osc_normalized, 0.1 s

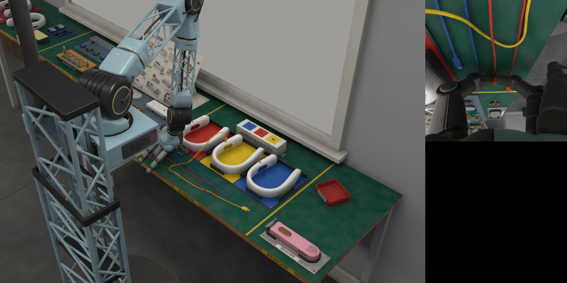R 416 193 13, -7 35 -94, -100 -3 6, 4, tips 0 -17 158, 30 110 169, 0 11 160, -30 105 171. Base. Camera -637 -1230 1489, 54 57 -62, 73 -68 0

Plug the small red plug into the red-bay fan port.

[0.000, 0.000, 0.056, 0.000, 0.000, 0.000, 1.00, 0.000, 0.000, 0.000, 0.000, -0.010, 0.004, 0.000, 0.000, 0.000, 0.000, 0.000, 0.000, 0.000, 0.000, 0.000]
